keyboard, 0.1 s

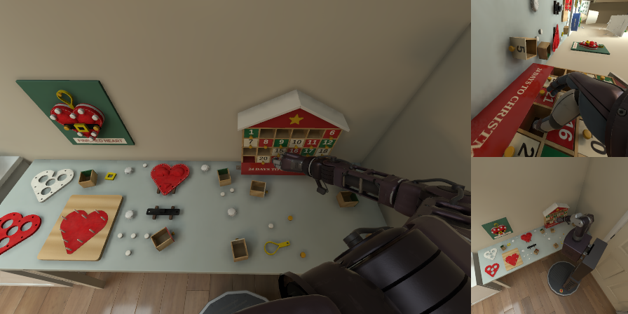R 184 624 473, 0 63 78, -100 0 1, 60, tips 12 2 104, 20 76 105, 6 74 105, -8 34 56, -18 33 50. Base. Head -26 52. Camera 1521, 0 78 62, 100 0 0

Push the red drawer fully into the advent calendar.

> a1 s10
